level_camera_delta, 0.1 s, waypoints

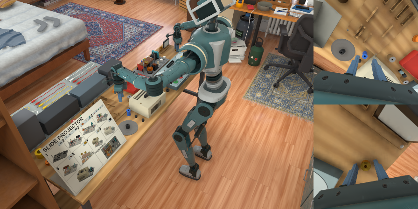R 167 1187 2068, 0 100 0, -24 0 97, 46. L -231 1051 1246, 1 100 0, 7 0 100, 37. Base. Camera 1201, -1 67 75, 100 1 0

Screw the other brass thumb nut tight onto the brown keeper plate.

R500499500500501500460 L500500500 B500500500
